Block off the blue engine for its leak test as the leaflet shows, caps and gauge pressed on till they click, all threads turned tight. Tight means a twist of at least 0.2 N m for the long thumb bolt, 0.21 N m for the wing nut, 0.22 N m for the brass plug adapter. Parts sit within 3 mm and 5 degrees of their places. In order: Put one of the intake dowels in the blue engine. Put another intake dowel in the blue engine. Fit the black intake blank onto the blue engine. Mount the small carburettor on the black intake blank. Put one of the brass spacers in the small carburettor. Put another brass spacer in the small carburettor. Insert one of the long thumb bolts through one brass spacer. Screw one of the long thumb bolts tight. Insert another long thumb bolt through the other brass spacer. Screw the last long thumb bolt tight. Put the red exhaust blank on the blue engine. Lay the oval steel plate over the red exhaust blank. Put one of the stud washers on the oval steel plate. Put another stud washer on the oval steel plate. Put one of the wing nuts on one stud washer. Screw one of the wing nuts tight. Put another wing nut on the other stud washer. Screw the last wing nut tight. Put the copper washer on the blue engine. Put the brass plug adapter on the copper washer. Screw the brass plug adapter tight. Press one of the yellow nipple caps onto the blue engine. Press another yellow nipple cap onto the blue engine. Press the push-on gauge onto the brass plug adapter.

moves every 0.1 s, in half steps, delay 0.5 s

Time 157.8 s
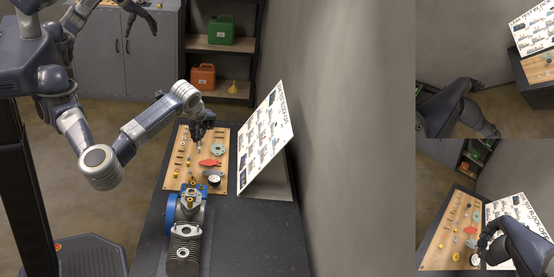C533 R498669515500600502540498592019t515529624i524563625m506563625r490543556l478542551e438646439 L434630647500600500405500467096t515512623i521394624m504394625r487393622l472396602e356626673

R493486391500472500500e497468495
R495496409498478500500e495464495
R496510442e497480497
R498512472t502511498i499494499e502496500
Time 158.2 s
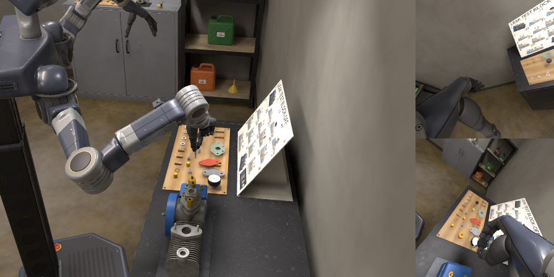C533 R497662492500600502519498598019t515529624i524563625m506563625r490543556l478542551e433645435 L434630647500600500405500467096t515512623i521394624m504394625r487393622l472396602e356626673

R498506490t502509498i499495499m499495498e504500501
Re504496501
hold
Rt500509498
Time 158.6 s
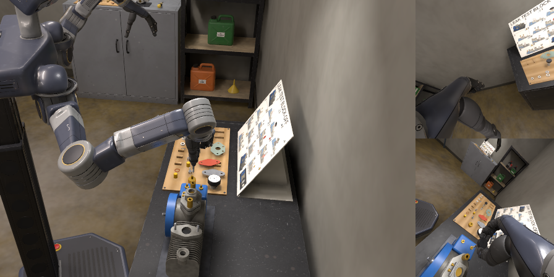C533 R496659470500600503500497600019t515529624i524563625m506563625r490543556l478542551e431639433 L434629647500600500405500467096t515512623i521394624m504394625r487393622l472396602e356625673

hold
R496500501500498500500
R497500503
R497500503500500500500
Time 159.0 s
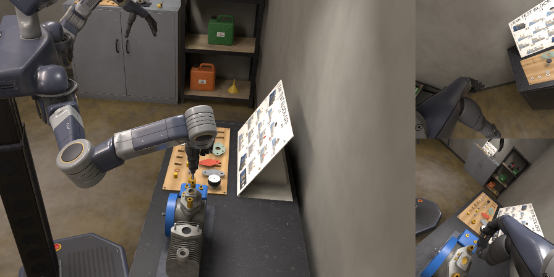C533 R496661466499600502499498600019t515529624i523563625m506563625r490543556l478542551e430638433 L434630647500600500405500467096t515512623i521394624m504394625r487393622l472396602e356626673

R497498503
hold
hold
R498506500
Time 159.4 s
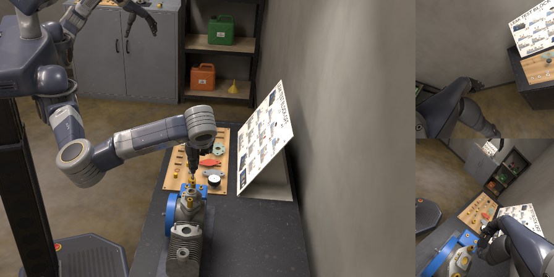C533 R496661466499600502499498600020t515529625i523563625m506563625r490543556l478542551e430638433 L434630647500600500405500467096t515512623i521394624m504394625r487393622l472396602e356626673

R498512500
R498512498
R498506498500500502500
R498502500
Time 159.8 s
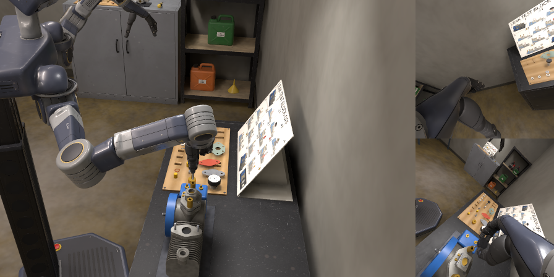C533 R496661466499600502499498600020t515529625i523563625m506563625r490543556l478542551e430638433 L434630647500600500405500467096t515512623i521394624m504394625r487393622l472396602e356626673

hold
hold
hold
R498500500498500500500
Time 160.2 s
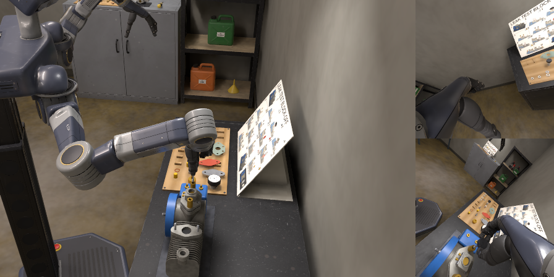C533 R496664466499600502499498600020t515529625i523563625m506563625r490543556l478542551e430640433 L434630647500600500405500467096t515512623i521394624m504394625r487393622l472396602e356626673

R498504500
R498506500
R498506500
R498506500
R496508501
